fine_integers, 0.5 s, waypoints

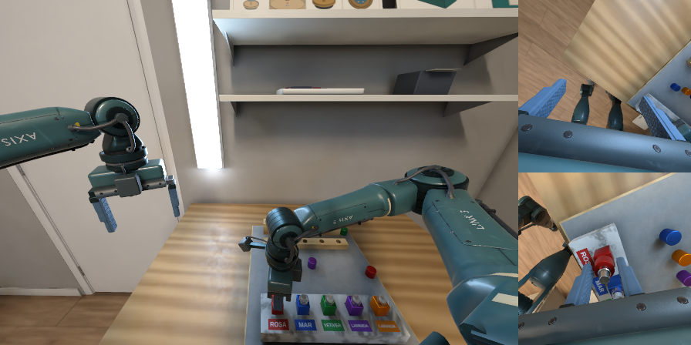R 338 -190 102, 0 0 -100, 84 -54 0, 36. L 492 62 305, 0 0 -100, 0 -100 0, 110. Base. Camera 114 -38 543, 84 -37 -40, -41 -91 0
33781,-18976,10198,-27583,-15001,-47,3627,49169,6183,30466,31416,-4,1,11000,0,0,0

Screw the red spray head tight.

33741,-18965,10192,-31228,-3490,-53,2127,49168,6190,30461,31416,-1,-1,11000,-19,0,-1
